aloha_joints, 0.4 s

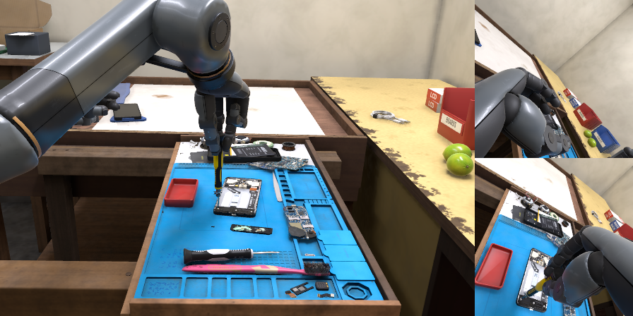R joints 49 33 -22 85 59 -76 -12, 696 -132 125, 5 5 -100, 69 72 7, 3, tips 16 35 123, 24 56 124, 6 54 124, -14 43 56. L joints 121 14 -127 114 -145 100 60, 548 23 160, 89 -45 -2, -45 -89 -5, 43, tips 17 -17 124, 26 -76 125, 6 -76 125, -13 -40 67. Torso joints 496. Camera 451 -746 353, 39 85 -36, 91 -40 3
[2.117, 0.253, -2.215, 1.989, -2.534, 1.751, 1.045, 0.45, 0.017, -0.017, 0.124, 0.026, -0.076, 0.125, 0.006, -0.076, 0.125, -0.013, -0.040, 0.067, 0.847, 0.568, -0.389, 1.480, 1.028, -1.327, -0.212, 0.04, 0.016, 0.035, 0.123, 0.024, 0.056, 0.124, 0.006, 0.054, 0.124, -0.014, 0.043, 0.056, 0.496]

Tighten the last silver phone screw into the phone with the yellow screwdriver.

[2.116, 0.254, -2.216, 1.988, -2.534, 1.749, 1.045, 0.45, 0.017, -0.017, 0.124, 0.026, -0.076, 0.125, 0.006, -0.076, 0.125, -0.013, -0.040, 0.066, 0.805, 0.435, -0.537, 1.577, 0.275, -1.511, 0.839, 0.00, 0.018, 0.045, 0.120, 0.024, 0.048, 0.122, 0.006, 0.049, 0.122, -0.014, 0.043, 0.056, 0.496]
